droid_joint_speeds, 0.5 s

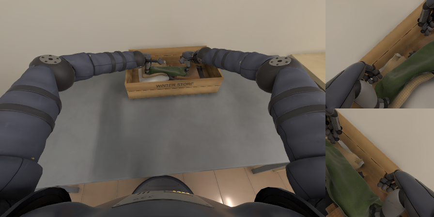R joints 87 17 -117 47 84 -18 29, 796 -133 50, 24 8 -97, 92 29 26, 51, tips 15 14 124, 21 80 125, 4 80 125, -12 80 122, -28 83 109. L joints 87 15 -113 58 46 -35 73, 772 87 52, 26 -2 -97, -96 8 -26, 48, tips 14 -15 124, 21 -78 125, 4 -79 125, -13 -79 122, -27 -82 110. Torso joints 651. Base. Head 0 55. Camera 122 0 551, 57 0 -82, 0 -100 0

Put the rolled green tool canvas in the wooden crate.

[0.00, 0.00, 0.00, 0.00, 0.00, 0.00, 0.00, 0.41, -0.001, -0.003, 0.000, 0.000, 0.003, 0.000, 0.000, 0.000, 0.000, 0.000, 0.003, 0.000, 0.000, 0.000, 0.000, 0.00, 0.01, 0.00, 0.01, 0.00, 0.00, -0.01, 0.42, 0.002, 0.004, 0.000, 0.000, -0.004, 0.000, 0.000, -0.005, 0.000, 0.000, -0.004, 0.000, 0.000, -0.003, -0.002, 0.000, 0.000, 0.000, 0.000, 0.00, 0.00]
